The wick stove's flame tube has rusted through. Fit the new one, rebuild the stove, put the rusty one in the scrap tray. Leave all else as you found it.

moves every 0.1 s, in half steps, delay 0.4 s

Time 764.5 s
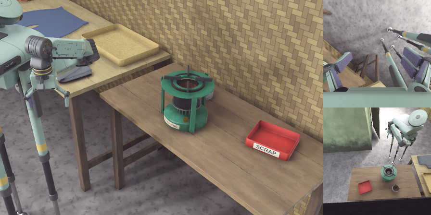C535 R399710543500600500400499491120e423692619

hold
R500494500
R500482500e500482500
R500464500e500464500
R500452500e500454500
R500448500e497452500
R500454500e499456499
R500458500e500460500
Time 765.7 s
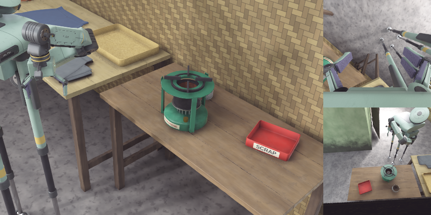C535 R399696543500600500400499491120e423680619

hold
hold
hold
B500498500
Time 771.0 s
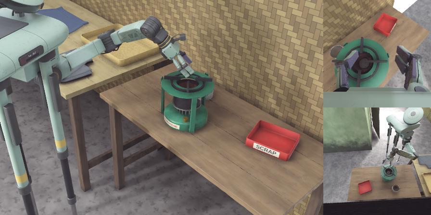C535 R534709619569573495493499400096e439708682

hold
hold
R501510499
R500522497
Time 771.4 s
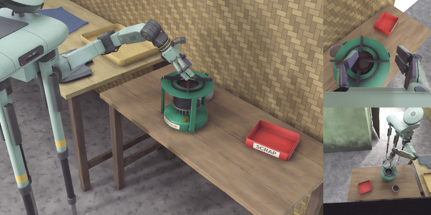C535 R534711619569572495493500400096e439709682

R500536497
R499544496
R499550496
R499552496
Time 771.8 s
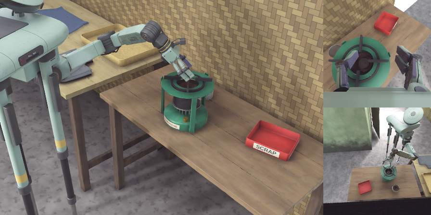C535 R534713619569572495493500400096e439710682

R500550497
R500544500500500500471
R500528500
R500516500
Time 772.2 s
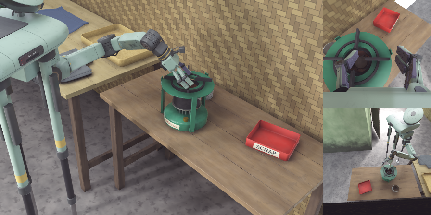C535 R534723618569572495493500400096e438714684

hold
hold
hold
hold
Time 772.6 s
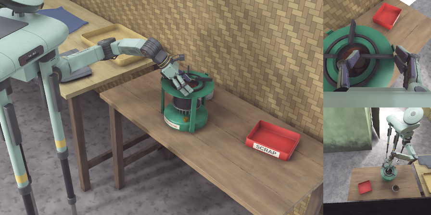C535 R534731618569572495493500400088e437720685

hold
R500484500
R497470503500498500500
R487456518500490500500
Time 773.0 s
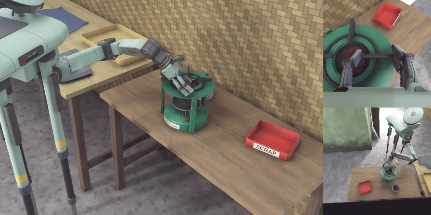C535 R534731617569572496493500400078e437720685

R475450537503480500500
R465460555504472499500e483478514
R459474564504466499500e479486518
R458488565501464499500e475484520
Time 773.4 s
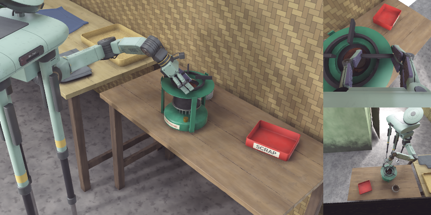C535 R533728618568573496495499400077e438719685

R458492565501462501500
R458496568501462501500
R456498567503464500500e466468520
R455502568503462500500e453446524
